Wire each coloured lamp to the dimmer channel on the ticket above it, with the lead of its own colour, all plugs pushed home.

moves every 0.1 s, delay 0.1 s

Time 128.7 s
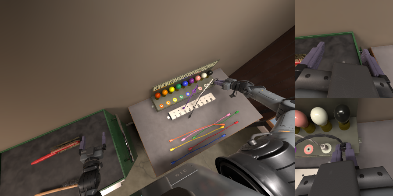C569 R646698366464568564587500549013e638597271 L422661256473540587596518522094e472628125 E475568

R498504503504504502500
hold
R500500501500501500500
hold
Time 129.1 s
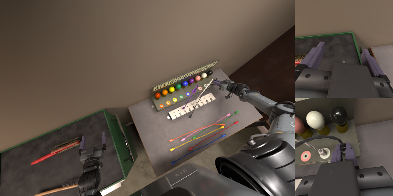C569 R645700367467563570590500543013e637602269 L422661256473540587596518522094e472628125 E475568

hold
R499502500500500501500
R498504500501500502500
R498505500501500502500
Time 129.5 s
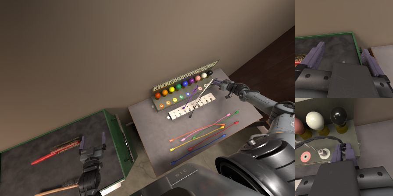C569 R645700367467563570591500542013e637603269 L422661256473540587596518522094e472628125 E475568

R499505500
R500505500499500500500
R500507499
R499511496498500499500
